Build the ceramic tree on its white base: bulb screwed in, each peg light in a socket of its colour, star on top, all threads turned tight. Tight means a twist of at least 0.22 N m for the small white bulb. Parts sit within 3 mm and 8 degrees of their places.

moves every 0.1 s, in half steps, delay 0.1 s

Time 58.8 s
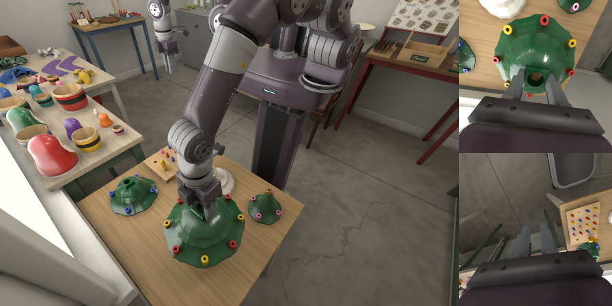C545 R432596474500600500567500426022e459474468 L480616321500600499577500436044e515506352

L507476610
L507478610502498501500
L507478610
L507478610
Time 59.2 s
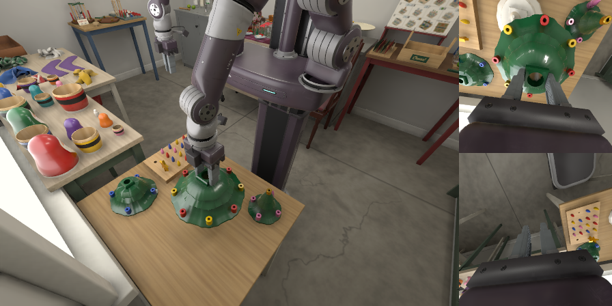C545 R432596474500600500567500426022e459474468 L481612345499600499578500437044e514497365

L507482610501500498500
L507490604
L508504579
L505512547
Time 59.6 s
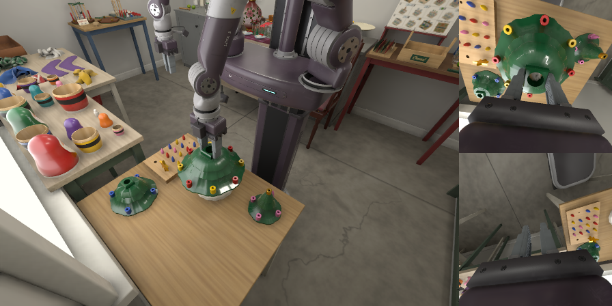C545 R432596475500600500567500426022e459474467 L482611366500600499578500437044e513493377

L504510522
hold
hold
hold
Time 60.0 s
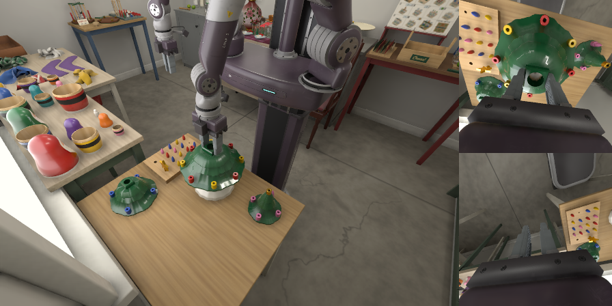C545 R432596474500600500567500426022e459474467 L482613369500600500578500437044e512494378

hold
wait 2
L504496501
L506500502
L505504504
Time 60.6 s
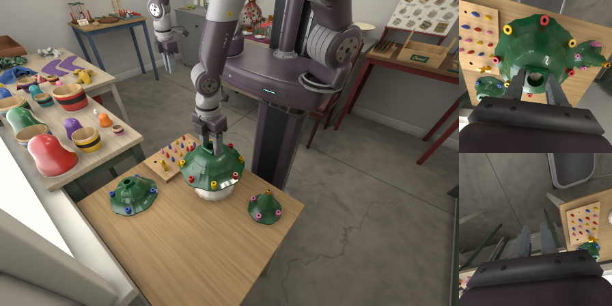C545 R432596474500600500567500426022e459474467 L482614369500600500578500437044e512494378

L503506503
L504506501
L504506501
L504506501
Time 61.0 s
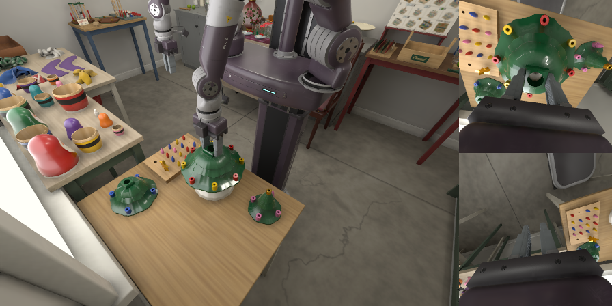C545 R432596474500600500567500426022e459474468 L482616369500600500578500437044e510496378

L502506501
L502504501
L502504501
L504506501
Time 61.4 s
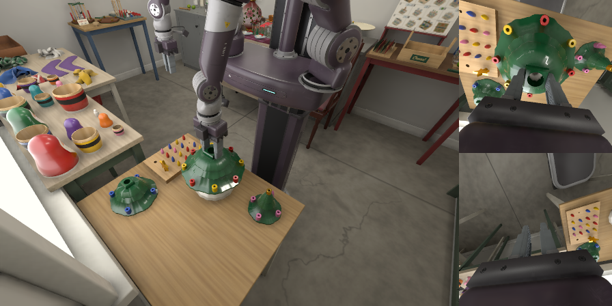C545 R432596474500600500567500426022e459474468 L482619369500600500578500437044e509497378

L504506499
L502506499
L502506501
L504504501
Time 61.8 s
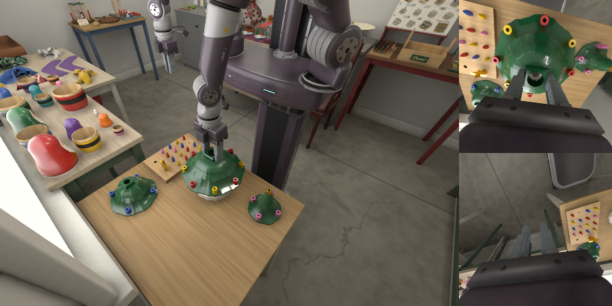C545 R432596474500600500567500426022e459474468 L482621369500600500578500437044e508500377

L504504501
L502506501
L502506501
L502506501
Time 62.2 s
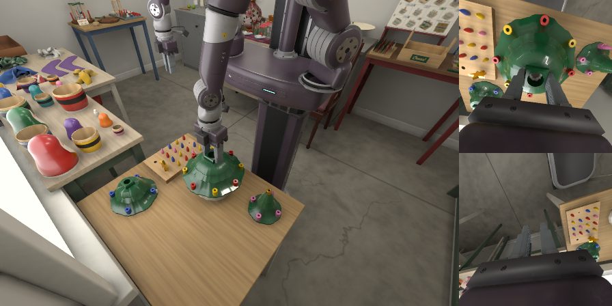C545 R432596474500600500567500426022e459474468 L482624369500600500578500437044e507502377

L504506501
L504506501
L502504499
L502504499
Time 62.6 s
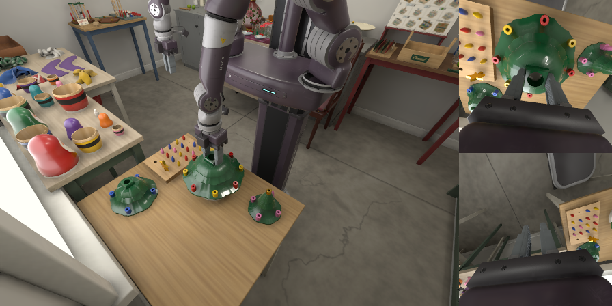C545 R432596474500600500567500426022e459474468 L482627369500600500578500437044e506504377

L502506501
L504506501
L504504501
L502504501
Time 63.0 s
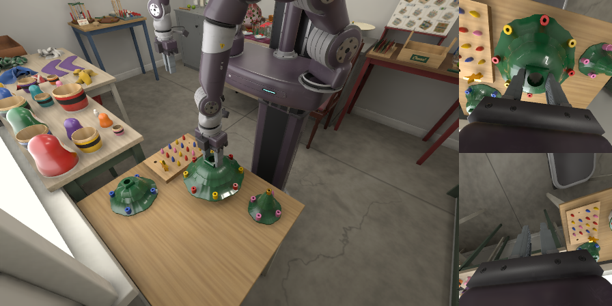C545 R432596474500600500567500426022e459474468 L482629369500600500578500437044e505506376

L502506501
L504504501
L502500501
L502498501
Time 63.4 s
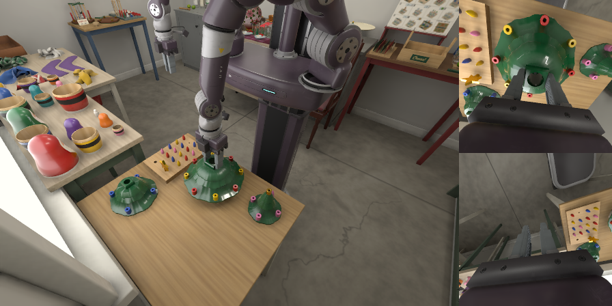C545 R432596474500600500567500426022e459474468 L482631369500600500578500437044e504508376

L502498499
L502498499
L502500499
L504502501
